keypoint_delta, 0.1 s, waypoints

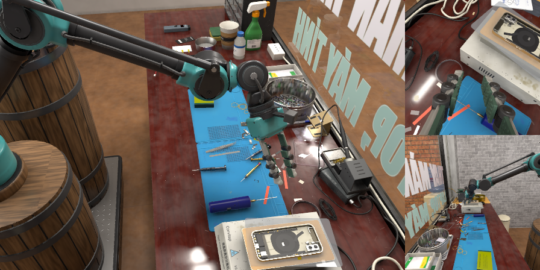R 200 639 537, 35 79 -50, -85 4 -52, 32. Camera 802, 0 69 73, 100 0 0

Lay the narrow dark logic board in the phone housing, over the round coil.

R475511566517500529531499511
